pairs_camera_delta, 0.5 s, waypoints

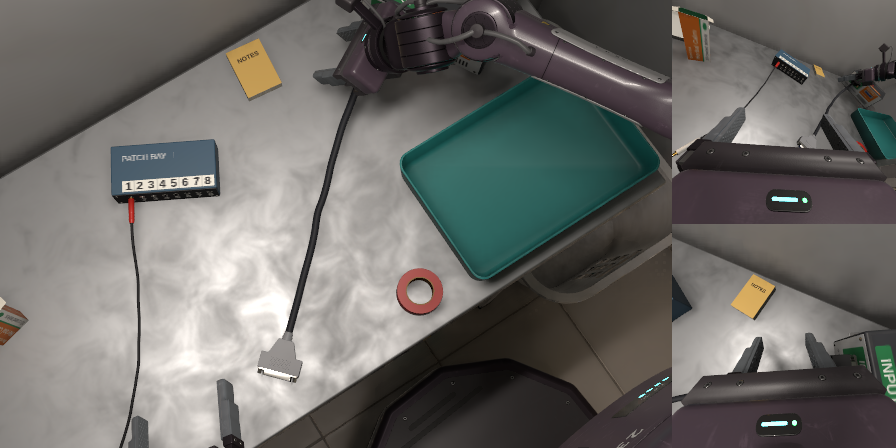R -1 -230 1217, -52 -7 85, 46 -87 20, 60. L -179 216 1036, -15 -75 64, 87 -41 -28, 110. Base. Camera 1177, 0 -24 -97

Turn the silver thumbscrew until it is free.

R: position x=-18 y=+2 z=+18 rotation rx=-1.1 ry=+0.5 rz=+0.0 | L: position x=+0 y=-1 z=+1 | base forward=+0 left=+0 turn_left=+0.0
